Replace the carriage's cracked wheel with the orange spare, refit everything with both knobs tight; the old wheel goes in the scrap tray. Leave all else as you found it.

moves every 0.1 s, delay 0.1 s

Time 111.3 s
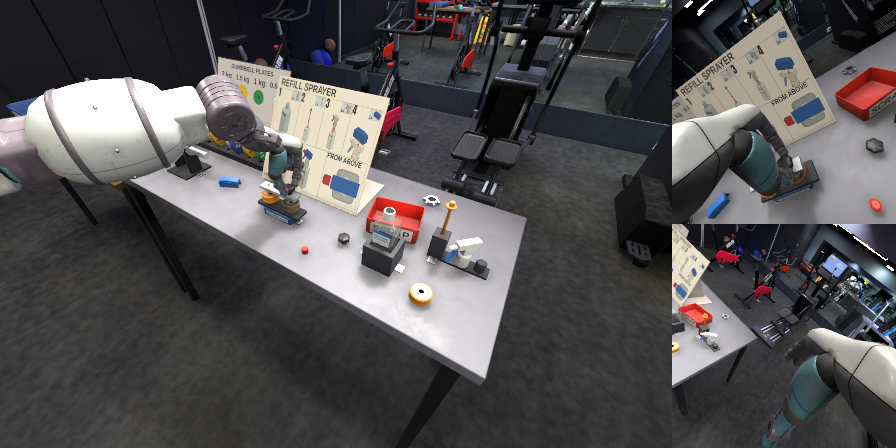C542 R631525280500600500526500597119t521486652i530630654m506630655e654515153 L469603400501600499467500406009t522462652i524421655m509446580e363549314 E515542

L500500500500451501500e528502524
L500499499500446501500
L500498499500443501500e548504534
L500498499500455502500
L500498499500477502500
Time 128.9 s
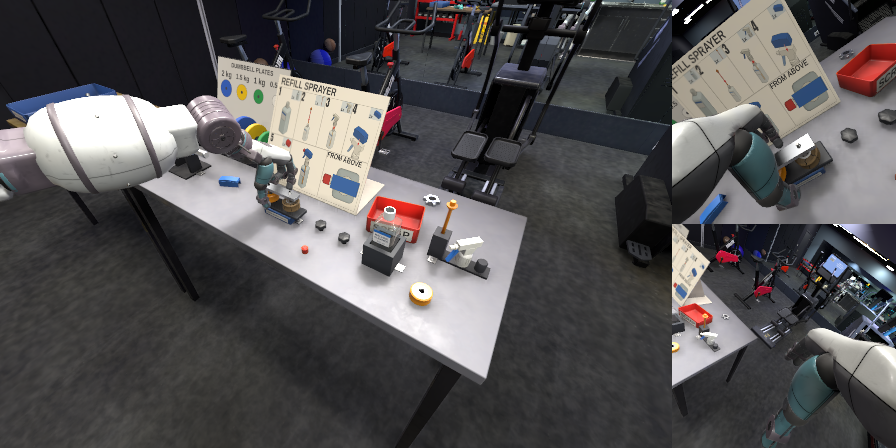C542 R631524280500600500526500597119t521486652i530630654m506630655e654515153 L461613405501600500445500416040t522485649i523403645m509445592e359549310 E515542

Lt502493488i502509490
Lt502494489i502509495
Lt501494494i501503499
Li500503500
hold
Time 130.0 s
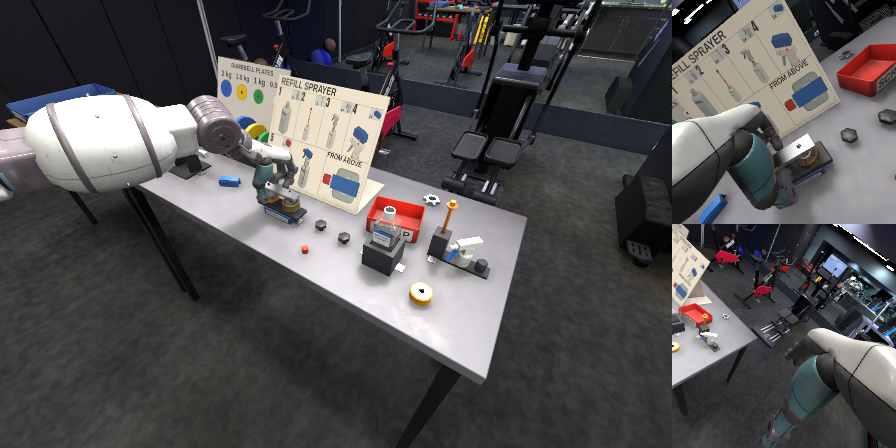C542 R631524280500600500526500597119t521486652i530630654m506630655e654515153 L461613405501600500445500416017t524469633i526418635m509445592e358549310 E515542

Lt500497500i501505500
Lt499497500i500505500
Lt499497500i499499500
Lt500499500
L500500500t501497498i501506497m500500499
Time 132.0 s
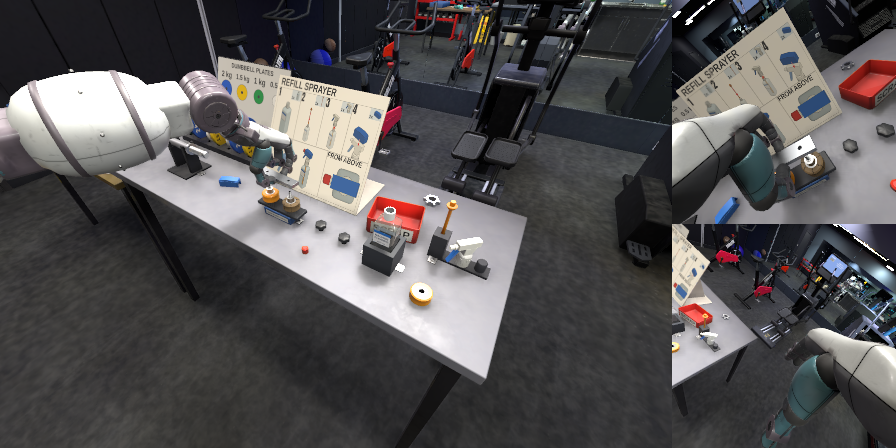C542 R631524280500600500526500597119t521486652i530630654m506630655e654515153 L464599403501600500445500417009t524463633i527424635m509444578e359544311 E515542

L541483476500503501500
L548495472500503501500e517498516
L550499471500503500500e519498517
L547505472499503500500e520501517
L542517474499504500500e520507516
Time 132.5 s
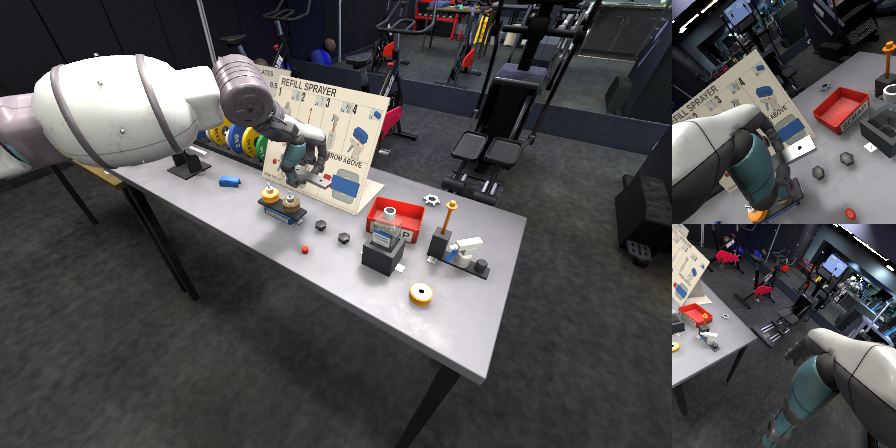C542 R631525280500600500526500597119t521486652i530630654m506630655e654515153 L487595390500600500441500420009t524463633i527424635m509444578e367544319 E515542

L532532480e516512512
L518546489500502499500
L506552497500502499500
L500553500
L499544500e502517499
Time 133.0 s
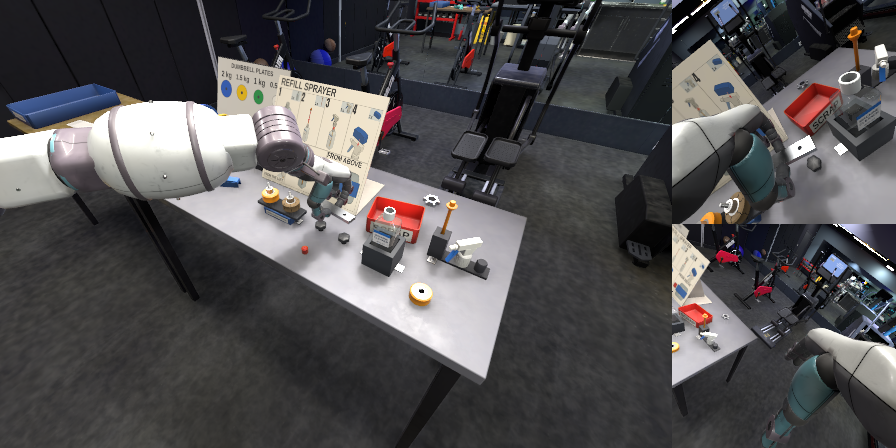C542 R631525280500600500526500597119t521486652i530630654m506630655e654515153 L496614384500600500437500422009t524463633i527424635m509444578e372550322 E515542

L500532499500501500500e501511499
L500518500e500506499
hold
hold
hold
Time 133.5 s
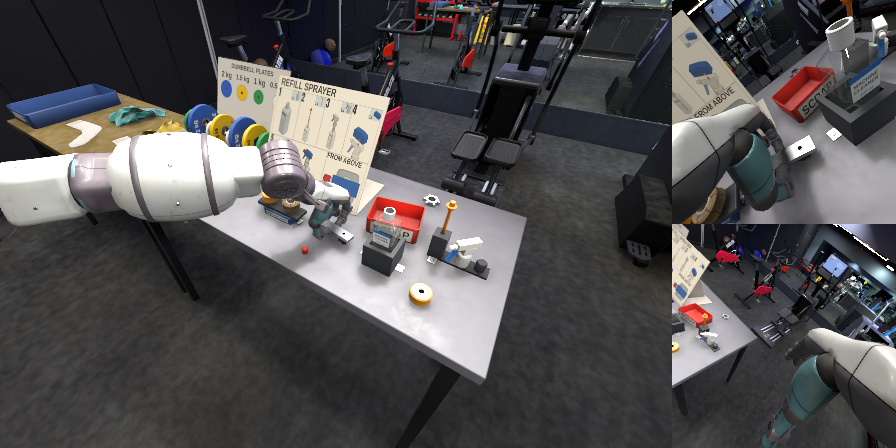C542 R631525280500600500526500597119t521486652i530630654m506630655e654515153 L496627384500600500437500423009t524463633i527424635m509444578e373556321 E515542

hold
L500501500
L500503500
L500506500
L500505500
L500499500
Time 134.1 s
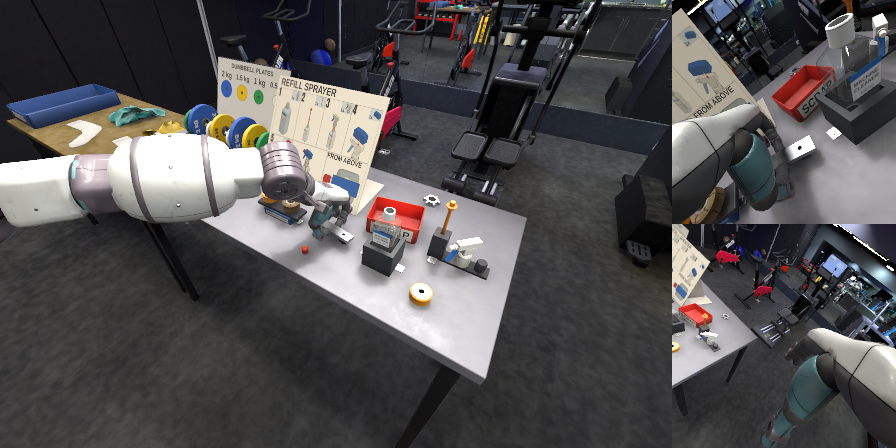C542 R631525280500600500526500597119t521486652i530630654m506630655e654515153 L496628384500600500437500423009t524463632i527424635m509444578e373557321 E515542

L500499500
hold
hold
hold
Lt503487496
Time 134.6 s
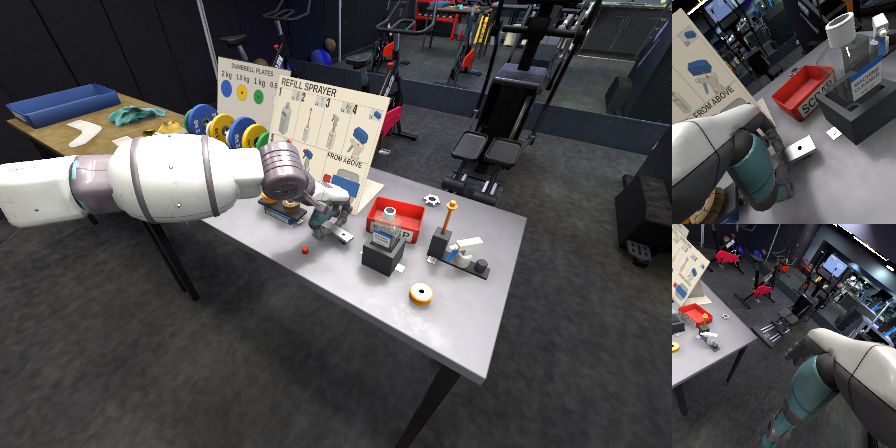C542 R631525280500600500526500597119t521486652i530630654m506630655e654515153 L496628384500600500437500423009t524463633i527424635m509444578e373557321 E515542

hold
Lt502489496i501511495
Lt500495498i500505498
Lt499500500i501500500
Lt500501500i501500500
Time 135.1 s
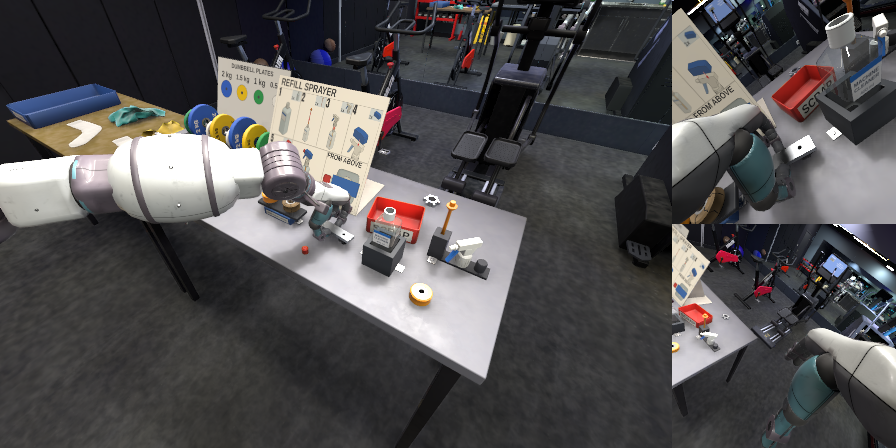C542 R631525280500600500526500597119t521486652i530630654m506630655e654515153 L496627384500600500437500423009t524464633i526424635m509444578e373557321 E515542

Li501500500
Lt500501499i500500499
Lt500503499i500498499
Lt500507499i499493499m500501503
Lt500508500i498490499m500502508
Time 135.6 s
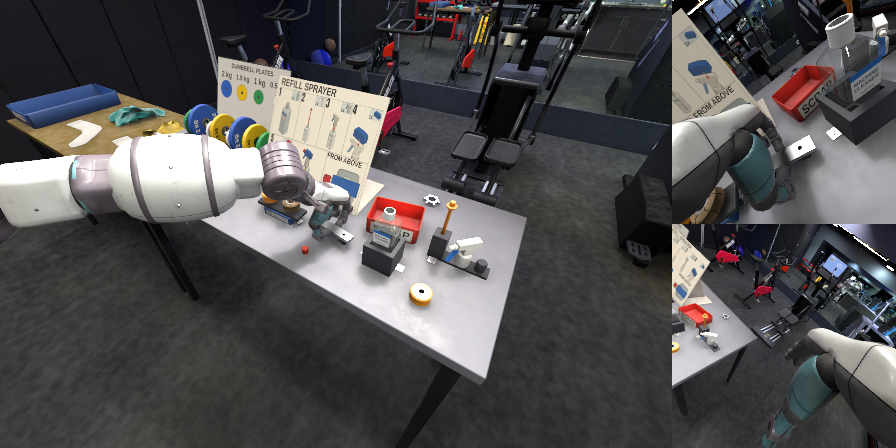C542 R631525280500600500526500597119t521486652i530630654m506630655e654515153 L496627384500600500437500423013t524466633i527422635m509444578e373557321 E515542

Lt500503501i498494500m500502509
Lt500499501m500501509
L500492500t500497501m500500507
L500482500t500498500
L500467500m500499503
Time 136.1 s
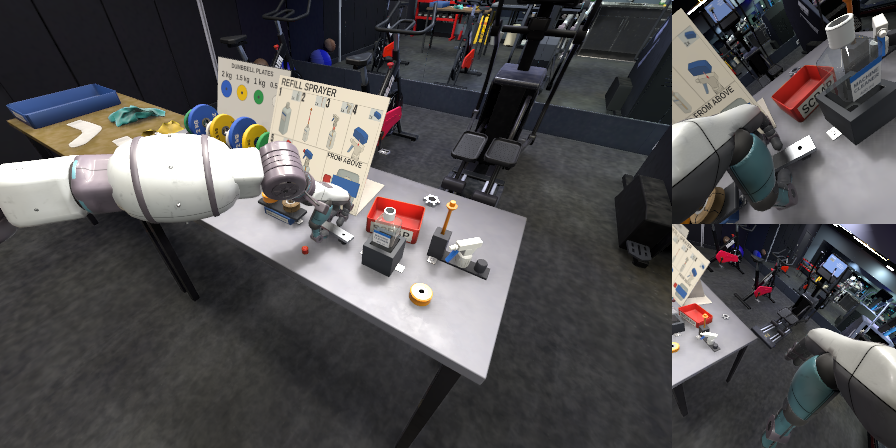C542 R631525280500600500526500597119t521486652i530630654m506630655e654515153 L496625384500600500437500423020t524470633i525414635m509446591e373556321 E515542

L500456500e498482501
L499448500m500500501e497477501
L497447502e496476500
L486455508500501500500
L473464517500502500500
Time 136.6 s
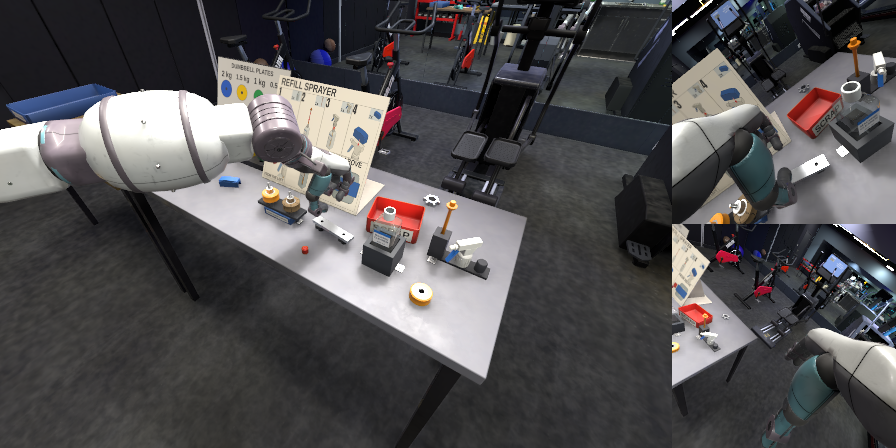C542 R631525280500600500526500597119t521486652i530630654m506630655e654515153 L495602385500600500437500423019t524470633i525414635m509446593e370545321 E515542

L461480524499503500500
L456493527499504500500
L456503527500504500500e483499485
L459509525500503500500e486501487
L472515518500502500500e492503492
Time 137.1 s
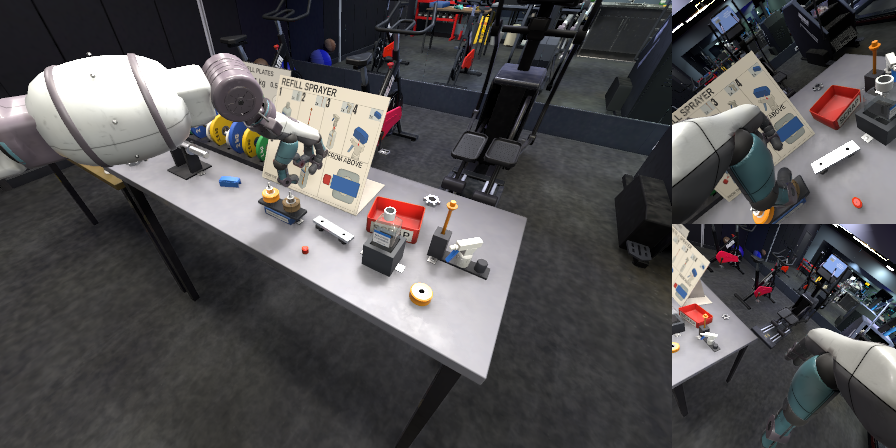C542 R631525280500600500526500597119t521486652i530630654m506630655e654515153 L475596397500600500432500427019t524470633i525414635m509446593e362544313 E515542

L486519509e496505496
L496514503
hold
hold
L501500499
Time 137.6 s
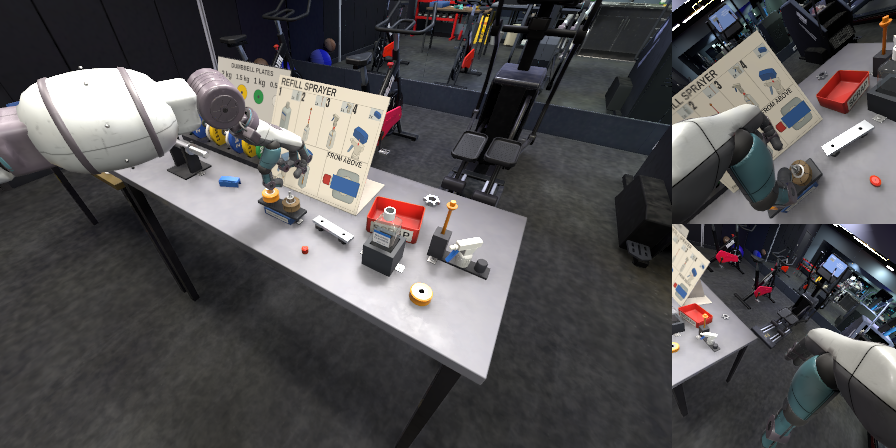C542 R631525280500600500526500597119t521486652i530630654m506630655e654515153 L469601401500600500431500427019t524470633i525414635m509446593e360545312 E515542

hold
hold
L500508500t500497500i500502500
L500516500t500499500i500500501
L499524499t501496499i501503499m500500498
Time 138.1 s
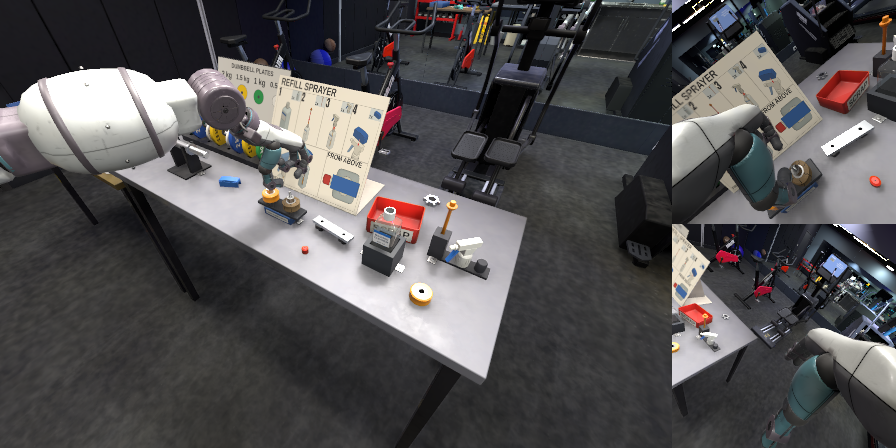C542 R631525280500600500526500597119t521486652i530630654m506630655e654515153 L469602401500600500431500427019t524469633i525414635m509446593e360546312 E515542

L499526499t501500500i500501500m499500500
L499522500t500499500
L500515500t500496499i500504499m500500499
L500507500t499500500i500501500m501500500
Lt499500500i500501500
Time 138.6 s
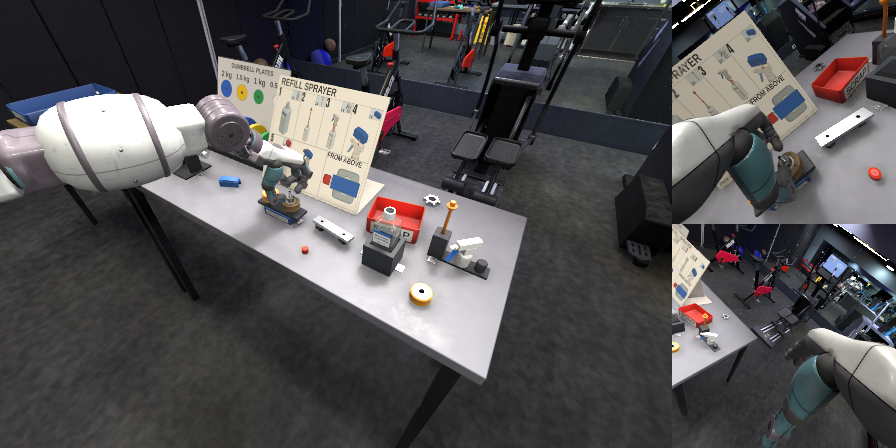C542 R631525280500600500526500597119t521486652i530630654m506630655e654515153 L469613400500600500431500427013t524465633i526418634m508446592e361550312 E515542

Lt501495499i501505499m500500498
L500500500t500500501i500501501m500500501
Lt500498500i500502500m499500500
L500503500t500502501i500498501m500500502
L500505500i500498500
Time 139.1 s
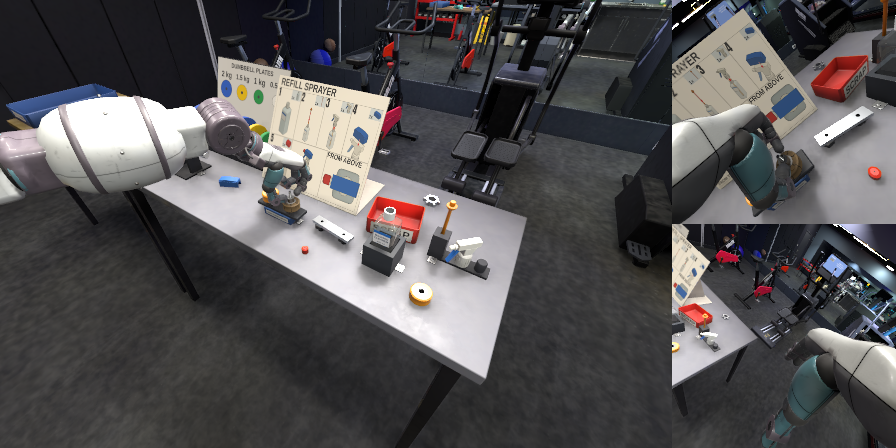C542 R631525280500600500526500597119t521486652i530630654m506630655e654515153 L469614400500600500431500427011t524464633i526420635m508446592e361550312 E515542

L500506500
L500506501
L500506500
L500500500
hold
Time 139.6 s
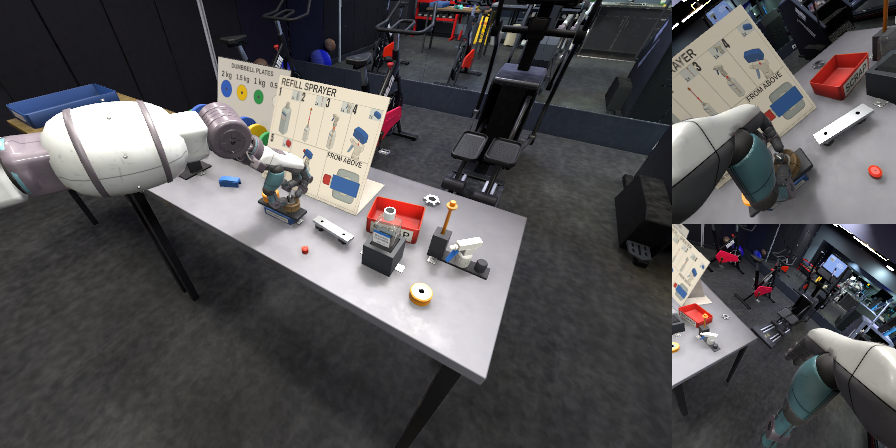C542 R631525280500600500526500597119t521486652i530630654m506630655e654515153 L469616400501600500431500427012t524465633i526418634m509446593e361551312 E515542

Li500500501
hold
hold
Li499500501
hold
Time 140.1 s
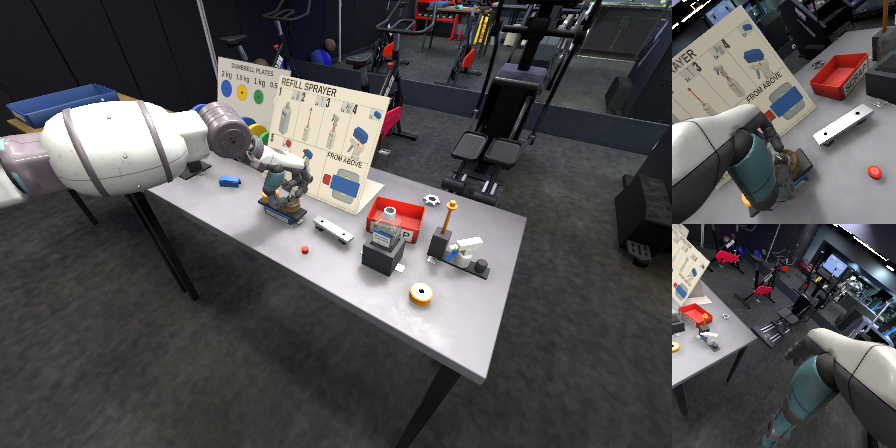C542 R631525280500600500526500597119t521486652i530630654m506630655e654515153 L469616400500600500431500427013t524465633i526418635m509446593e361551312 E515542

hold
L499500500
hold
hold
hold
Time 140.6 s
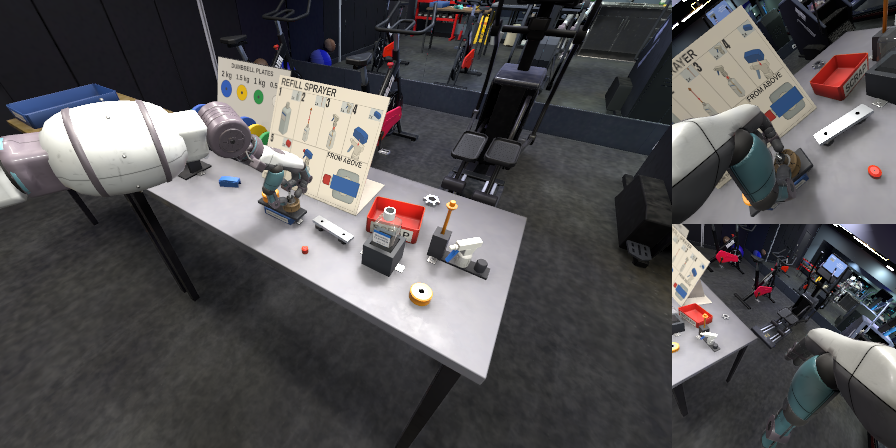C542 R631525280500600500526500597119t521486652i530630654m506630655e654515153 L469615400500600500431500427013t524465633i526418636m509446593e361551312 E515542

Lt500498500i500503500
Lt500495500i501505500
Li501505500
Li501505500
L500500500i501505500
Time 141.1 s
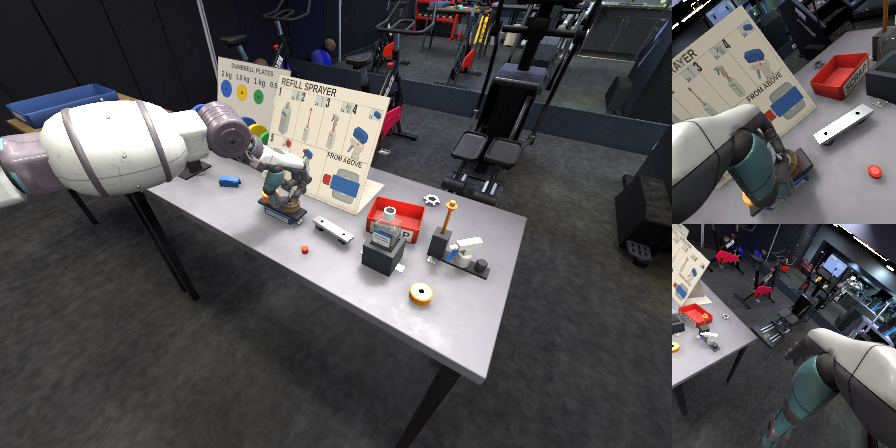C542 R631525280500600500526500597119t521486652i530630654m506630655e654515153 L469615400500600500431500427006t524461633i527423636m509446593e361551312 E515542

Lt500504500i501505500
Lt500501499i500502499
Lt500497498i500503498m500500497
Lt500494497i500505496m500501496
Lt500496499i500503498
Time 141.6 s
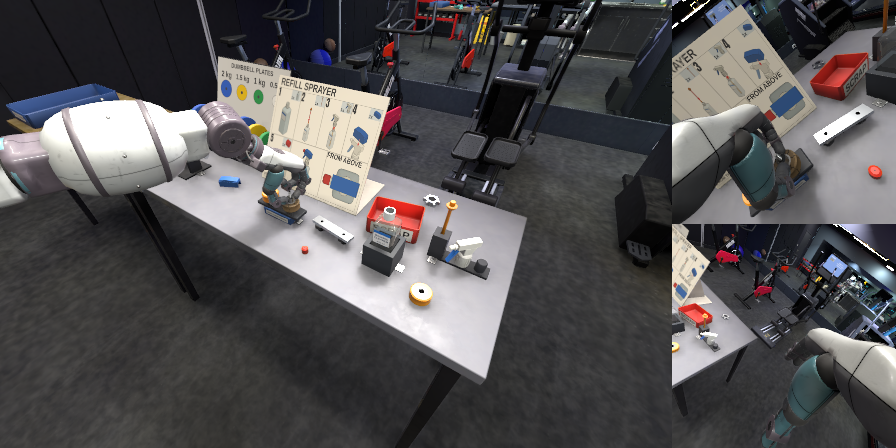C542 R631525280500600500526500597119t521486652i530630654m506630655e654515153 L469616400500600500431500427005t524461633i527426635m509446591e361551312 E515542

Lm500500496
Lm500500496
Lm500500496
Lm500500496
hold
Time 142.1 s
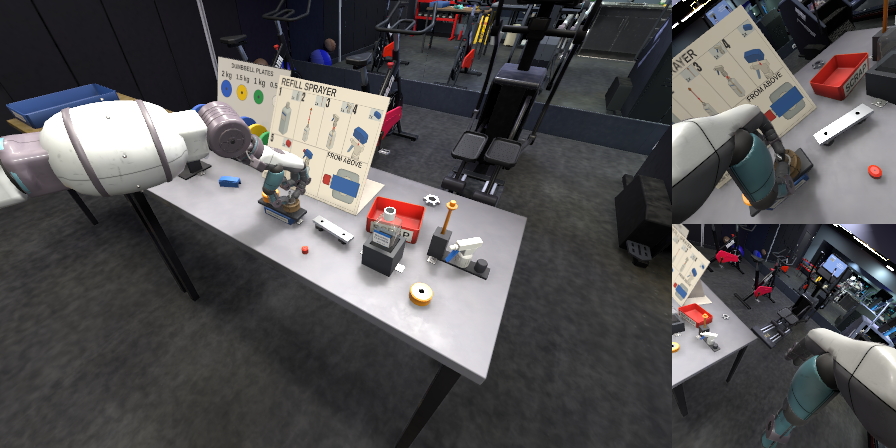C542 R631525280500600500526500597119t521486652i530630654m506630655e654515153 L469615400500600500431500427004t524461633i527426635m509446585e361551312 E515542

L500498500m500499497
L500491500
L500483500
L500479500
L499476500
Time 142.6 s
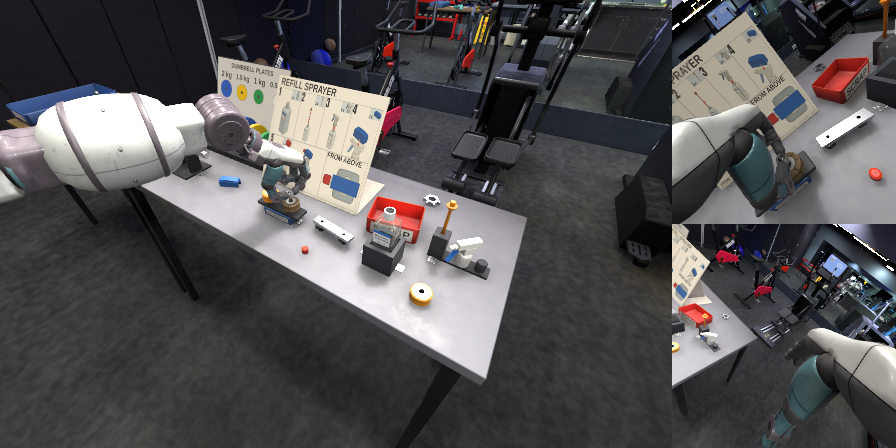C542 R631525280500600500526500597119t521486652i530630654m506630655e654515153 L469610400500600500431500427005t524461633i527426635m509445582e360549312 E515542

L497469502
L490465507
L475471515500499500500e494488495
L461480524500498500500e492489493
L453490529500497500500
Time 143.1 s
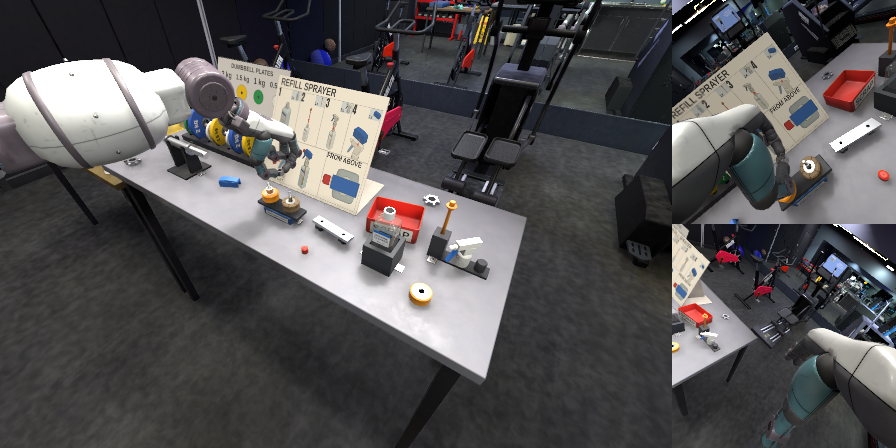C542 R631525280500600500526500597119t521486652i530630654m506630655e654515153 L459595406500600500432500427005t524461633i527426635m509445582e358544310 E515542

L452498530499497500500t500497499i500504499m500499499
L452502530500497500500t500496499i501505499m500499498
L455507529500497500500t500495498i501505498
L461521524500497500500t501494498i501506497m500500498e498505497
L472537518500497500500e500508499
